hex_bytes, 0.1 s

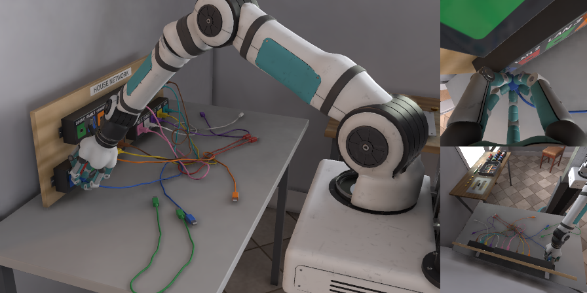R -350 642 1175, -50 85 17, 81 52 -28, 18, tips 0 -18 144, 12 -4 146, 10 12 144, -10 13 144, -13 -4 146. Base. Camera 707, 1 41 91, 100 -3 0

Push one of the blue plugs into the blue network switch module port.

8027F18037EE8147F3E52800800800800800800800800800800800800800800800800800800
